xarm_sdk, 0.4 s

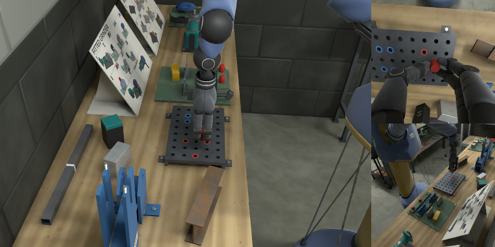R 614 -256 89, -1 -1 -100, 33 94 -1, 11, tips 0 -17 176, 15 18 178, -15 16 178. Camera 957 666 868, -24 -76 -61, -96 28 3
arm.set_servo_cartesian([613.9, -255.6, 89.3, -179.3, -0.2, 160.5])
arm.set_gripper_position(64)
arm.move_thumb(0.0, -17.1, 175.8)
arm.move_index(15.2, 17.7, 177.7)
arm.move_middle(-15.2, 15.9, 177.5)

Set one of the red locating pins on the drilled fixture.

arm.set_servo_cartesian([634.1, -224.4, 69.7, -179.8, 0.1, 160.5])
arm.set_gripper_position(0)
arm.move_thumb(0.0, 7.0, 164.4)
arm.move_index(15.2, -2.7, 169.3)
arm.move_middle(-15.2, -3.0, 169.5)
